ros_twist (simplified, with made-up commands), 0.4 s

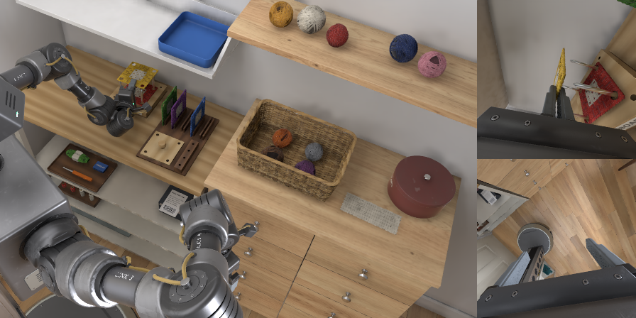R 328 -413 338, 0 0 -100, 0 -100 0, 110. L 671 406 127, 75 66 -1, 2 -5 -100, 5. Base. Camera -32 -734 1415, 47 39 -79, 72 -68 9

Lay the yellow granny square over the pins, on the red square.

right_twist: {linear: {x: 0.000, y: 0.000, z: 0.000}, angular: {x: 0.00, y: 0.00, z: 0.00}}
right_gripper: {position: 0.110}
left_twist: {linear: {x: -0.002, y: 0.013, z: -0.008}, angular: {x: 0.06, y: 0.02, z: 0.00}}
left_gripper: {position: 0.000}
cmd_vel: {linear: {x: 0.000, y: 0.000}, angular: {z: 0.000}}
